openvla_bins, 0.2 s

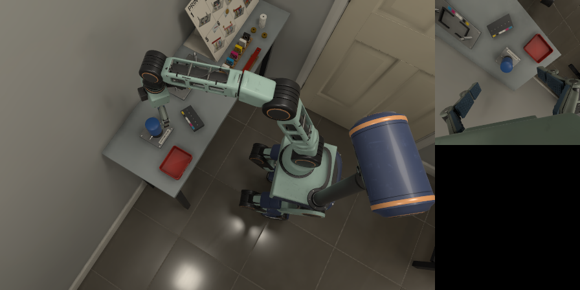R -217 -130 1076, -17 28 95, 43 88 -18, 138. Base. Camera 1252, 0 -31 -95

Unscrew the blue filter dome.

115 135 162 117 161 186 255 128 128 128
